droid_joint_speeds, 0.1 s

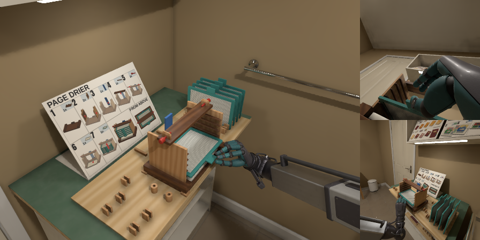R joints 27 61 210 -55 105 56, 677 -95 86, 57 82 1, -10 6 99, 16, tips 15 32 122, 23 63 123, 6 63 123, -9 31 79, -18 32 70. Torso joints 661. Base. Camera 351 481 695, 54 -61 -57, -74 -67 2

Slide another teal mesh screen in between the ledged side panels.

[-0.04, 0.03, 0.033, 0.02, -0.05, 0.00, 0.83, 0.000, 0.000, 0.000, 0.000, 0.000, 0.000, 0.000, 0.000, 0.000, 0.000, 0.000, 0.000, 0.000, 0.000, 0.000, 0.000, 0.000, 0.000, 0.00]
